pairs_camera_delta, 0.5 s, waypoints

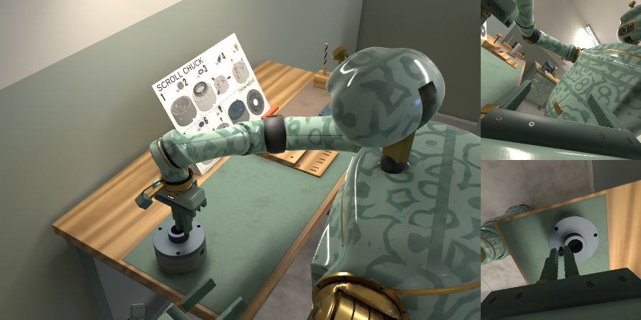R -128 149 1058, 3 78 62, -83 -33 45, 12. L -32 248 856, 72 -59 37, 50 6 -87, 110. Base. Camera 897, -2 -79 -62

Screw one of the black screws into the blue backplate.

R: position x=-16 y=+33 z=-10 rotation rx=-0.2 ry=-6.2 rz=-4.4 grip=-12 | L: position x=+0 y=+0 z=+0 | base forward=+0 left=+0 turn_left=+0.0
